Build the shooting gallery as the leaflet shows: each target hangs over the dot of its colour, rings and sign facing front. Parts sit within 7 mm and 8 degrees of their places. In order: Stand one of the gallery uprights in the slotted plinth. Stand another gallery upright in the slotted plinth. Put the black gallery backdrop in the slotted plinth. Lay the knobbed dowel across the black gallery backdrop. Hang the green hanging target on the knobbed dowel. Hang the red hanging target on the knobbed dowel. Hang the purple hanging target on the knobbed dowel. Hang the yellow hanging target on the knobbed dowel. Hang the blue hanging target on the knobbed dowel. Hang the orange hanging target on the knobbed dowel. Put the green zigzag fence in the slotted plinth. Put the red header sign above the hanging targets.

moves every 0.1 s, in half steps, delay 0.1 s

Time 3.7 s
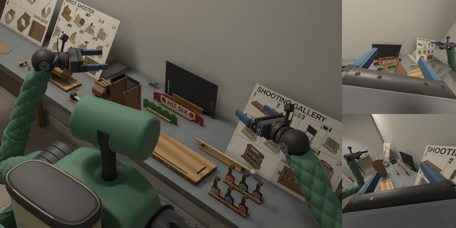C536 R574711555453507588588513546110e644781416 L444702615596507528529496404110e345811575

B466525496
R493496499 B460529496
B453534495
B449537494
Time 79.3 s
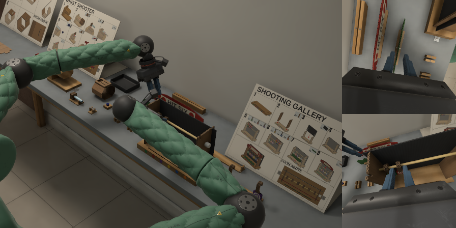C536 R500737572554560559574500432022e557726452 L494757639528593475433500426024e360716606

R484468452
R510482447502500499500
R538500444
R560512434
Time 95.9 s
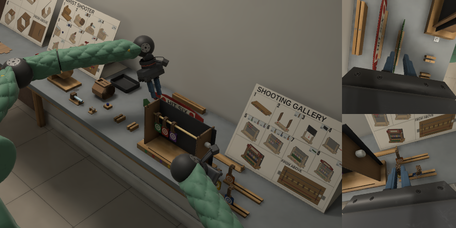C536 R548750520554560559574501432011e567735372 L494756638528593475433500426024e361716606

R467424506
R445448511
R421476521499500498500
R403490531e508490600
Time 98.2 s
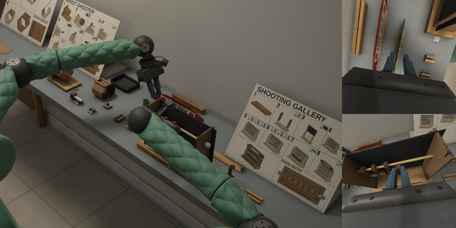C536 R514738558554560559574500433011e564726431 L494757638528593475433500426024e360715606

hold
R505496504
R509496509
R516498514e498504505
R518500517e498502505
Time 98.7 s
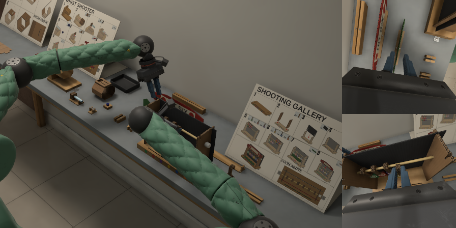C536 R515738559554560559574500433011e564726432 L494757638528593475433500426024e360715606

R514504513
R508510507
R504510503
R500510500500502500511
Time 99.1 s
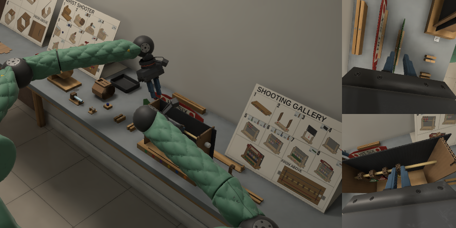C536 R518740562554560559574500433011e564726432 L494757638528593475433500426024e360716606

R499504498
hold
hold
hold
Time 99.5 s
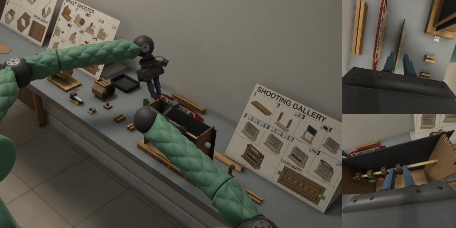C536 R518741563554560559574500432022e564727432 L494757638528593475433500426024e360716606

hold
R494492492
R487484484
R476470472
R469460462500500500510
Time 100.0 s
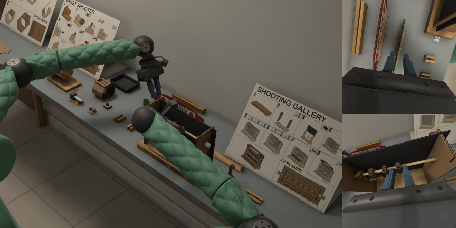C536 R517739561554560559574500432022e564727432 L494757638528593475433500426024e360716606

R469460455
R483470450
R506490443e511502453
R531506434e517512425
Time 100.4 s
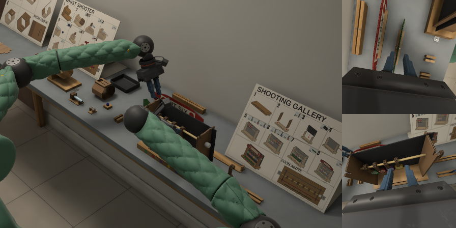C536 R512733551554560559574500433032e565723429 L494757638528593475433500426024e360716606

R550516424e518522402
R558522417e518528384
R560524412e511524376
R560524412
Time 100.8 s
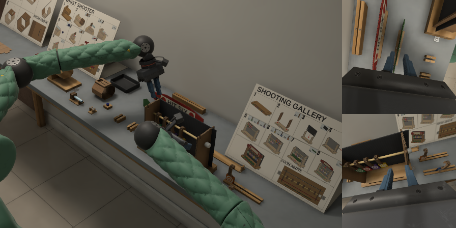C536 R523737535554560559574500432032e568726409 L494756638528593475433500426024e360715606

R561524414
R559522415
R560524412500500500500e485518368
R560524416e477510372
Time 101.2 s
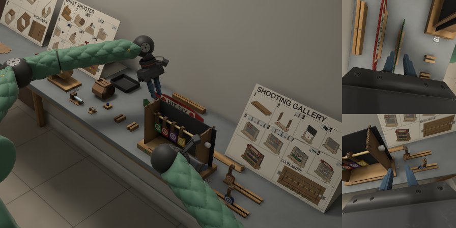C536 R536743516554560559574500433032e568730380 L494756638528593475433500426024e360716606

R556524425
R552528441
R550530471
R546534496
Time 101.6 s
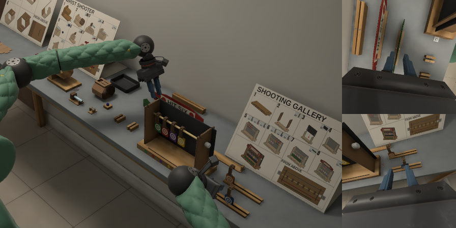C536 R548749502554560559574500433032e563732355 L494756638528593475433500426024e360716606

R529528512
R515516512
R504504507
hold
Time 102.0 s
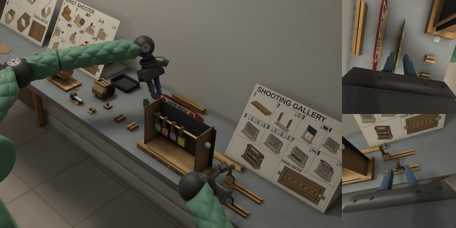C536 R554755504554561559574500432032e562734352 L494757638528593475433500426024e361716606

hold
hold
R498496501
hold
R496496502
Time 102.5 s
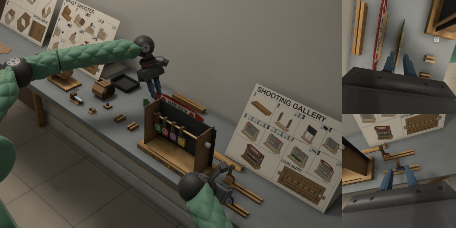C536 R554755504554560559574500432032e562734352 L494756638528593475433500426024e361716606

R496494502
R496494502
hold
hold
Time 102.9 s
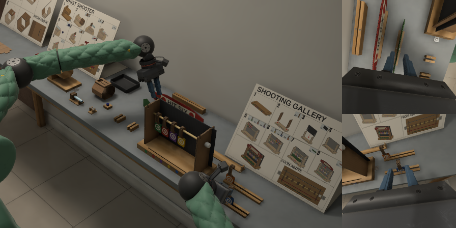C536 R554754504554560559574500432032e562734352 L494756638528593475433500426024e361716606

hold
R502502504
R505508509
R509512513
R511514517
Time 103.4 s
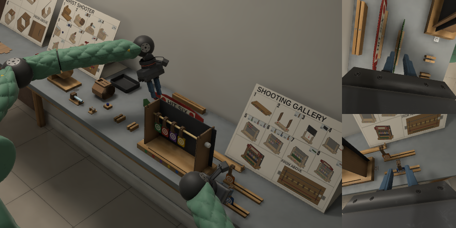C536 R555756506554560559574500433032e562735353 L494756638528593475433500426024e361716606

R513514516
R512514514502498499500
R509510513e504502516
R506508511
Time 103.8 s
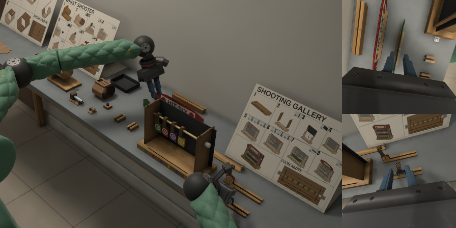C536 R558760509553560560574500433032e563736355 L494757638528593475433500426024e361716606

R501502506
R499500503
hold
R497496499499500498468
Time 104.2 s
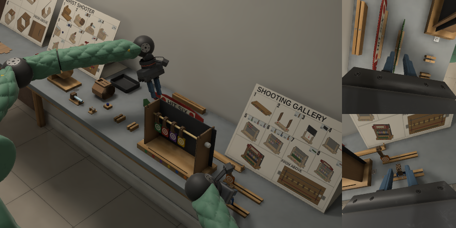C536 R559761510553560560574500433032e563736356 L494757638528593475433500426024e361716606

hold
R497496499500500500500
hold
hold
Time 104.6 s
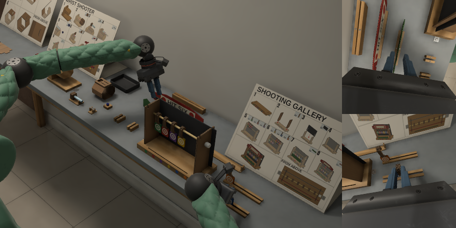C536 R559761510554560560574500433011e563736356 L494756638528593475433500426024e361716606

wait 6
R495496498
hold
hold
R497496499
hold
R497488499
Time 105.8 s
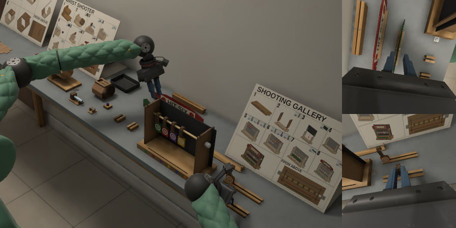C536 R559761510554560560574500433011e563736356 L494757638528593475433500426024e361716606

R497476499
R497454499
R497436499
R496420500
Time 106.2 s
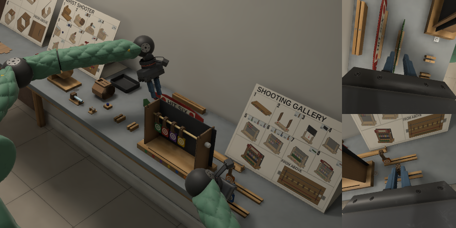C536 R559755510554560560574500433011e563735356 L494756638528593475433500426024e361715606

R492410502e509476525
R477424508e509476534
R461440516
R437466526
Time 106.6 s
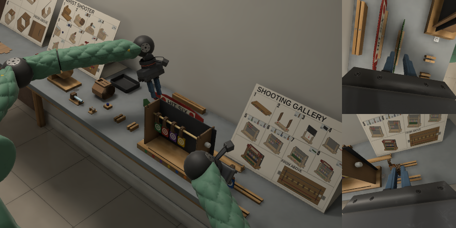C536 R556739511553560560574500433011e564730360 L494757638528593475433500426024e361715606

R419484536
R406496541e517494597
R403498544e517494604
R404498549e512494616
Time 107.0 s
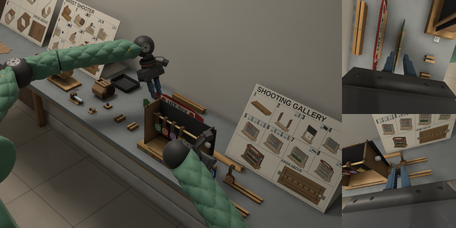C536 R540736519554560560574500433011e567728375 L494757638528593475433500426024e361716606

R410500557e507498625
R419504565e502502628
R428500574e496496629
R450504576
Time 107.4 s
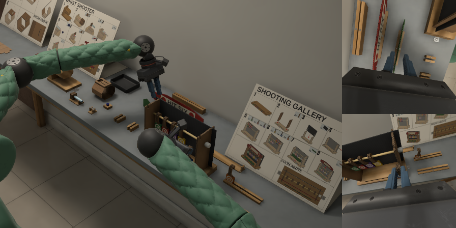C536 R522737532554560559574500433011e569726399 L494756638528593475433500426024e361715606

R475502577
R502502567
R516500552
R520500533502500499500
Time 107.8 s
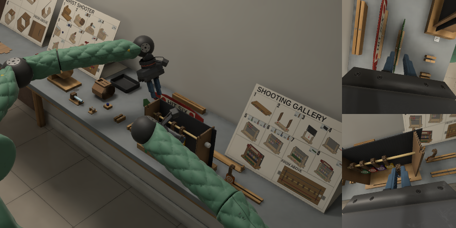C536 R518738547554560559574500433011e567726418 L494757638528593475433500426024e360715606

R513498520
R507496510
hold
hold
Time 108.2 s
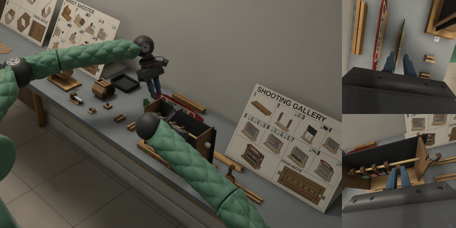C536 R521738552554560559574500433011e567727421 L494757638528593475433500426024e360715606

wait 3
R501498497
hold
R500498496
hold
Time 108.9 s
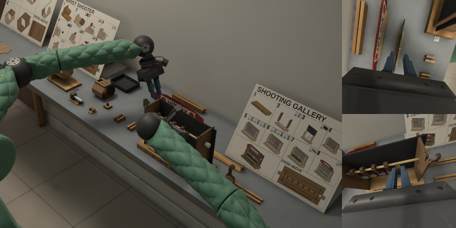C536 R521738551554560559574500433011e567727421 L494757638528593475433500426024e360715606

hold
R503496505
R508498511e500500504
R515498515
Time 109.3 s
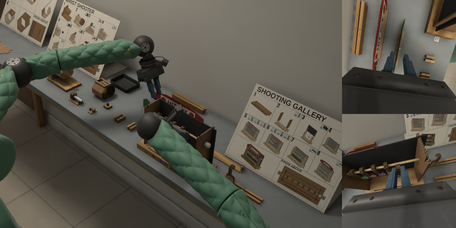C536 R522738552554560559574500433011e567727421 L494756638528593475433500426024e360715606

R518498517
R513502516
R507510510
R502512504
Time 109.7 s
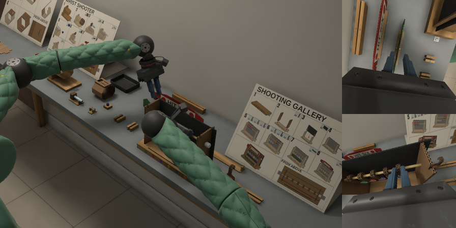C536 R525739556554560559574500433011e567727421 L494757638528593475433500426024e360716606

R500510500500500500511
hold
hold
R498498496
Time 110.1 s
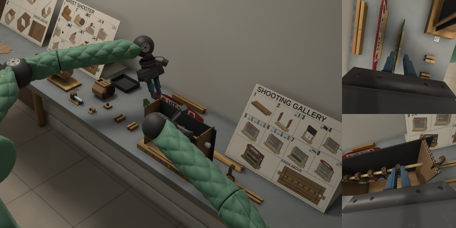C536 R526741556554560559574500433021e567728422 L494757638528593475433500426024e360716606

hold
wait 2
R494490492
R485482485
R474470473
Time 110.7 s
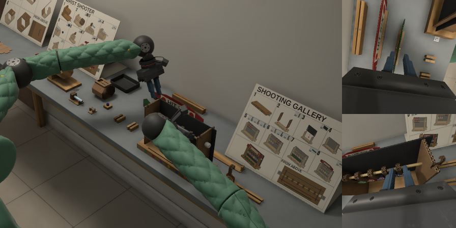C536 R525741555554560559574500433022e567728421 L494757638528593475433500426024e360716606

R467462463500500500510
R470464457
R482474453e504490478
R507494449502500499500e507500453
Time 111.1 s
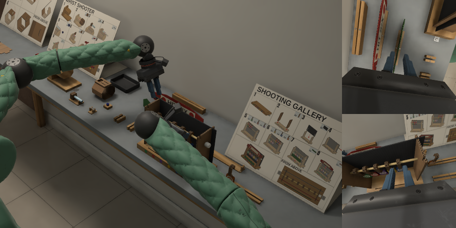C536 R519735549554560559574500433024e567725420 L494756638528593475433500426024e360716606

R533514446
R556532439502500499500
R567536435502500499500
R576538439504500498500e501534391
